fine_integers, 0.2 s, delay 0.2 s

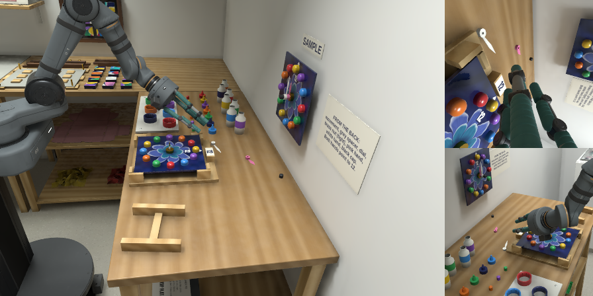R 668 62 99, 75 -36 -55, 65 51 56, 33. Camera 551 -884 591, 18 83 -52, 98 -17 6
66843,6239,9862,12015,17985,1676,3347

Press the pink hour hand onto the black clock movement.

75119,10802,8598,14795,17653,5704,3349
